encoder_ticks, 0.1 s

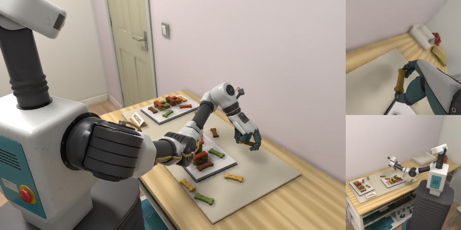R joints 53 0 52 -38 -109 95, 581 -335 93, 0 0 -100, -27 -96 0, 55, tips 15 15 124, 24 92 125, 6 78 124, -10 43 56, -22 42 51. Torso joints 320. Base. Camera -285 -496 734, 75 42 -51, 46 -89 -5
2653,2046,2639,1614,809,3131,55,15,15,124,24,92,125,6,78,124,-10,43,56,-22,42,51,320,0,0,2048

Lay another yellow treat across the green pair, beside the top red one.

2665,2041,2617,1617,799,3162,41,16,25,123,23,82,125,6,78,124,-10,43,56,-21,41,51,320,0,0,2048
